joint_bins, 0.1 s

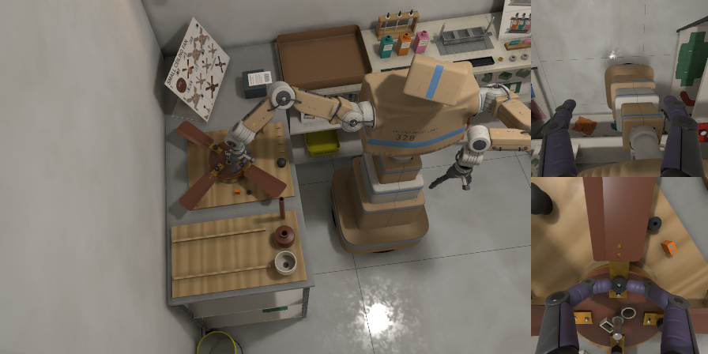R joints 29 122 -79 77 -48 38 108, 40 -742 87, 0 0 -100, 71 -71 0, 17, tips 0 -18 130, 0 16 131. L joints 115 10 -88 120 -84 23 -68, 282 92 152, 0 0 -100, 0 -100 0, 126, tips 0 75 146, 0 -74 147. Torso joints 454. Base. Camera 970 -629 1754, -46 -1 -89, 11 99 -7

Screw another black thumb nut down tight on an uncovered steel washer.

125 130 132 127 126 131 127 55 128 126 128 128 131 128 128 128 128 128 128 128 128 255 128 128 128 128 128 128 128 128 128 128
